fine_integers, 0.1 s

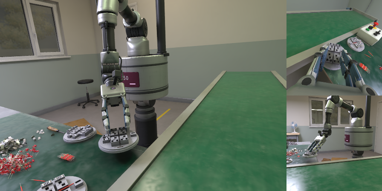R 585 262 90, 61 58 -54, 68 -73 -1, 47. Camera 939 591 298, -82 -52 -25, -52 85 -7
58494,26243,8955,-23148,-9055,-12521,4658

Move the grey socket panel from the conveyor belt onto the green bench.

60189,23499,6859,-23710,-8371,-12747,3687
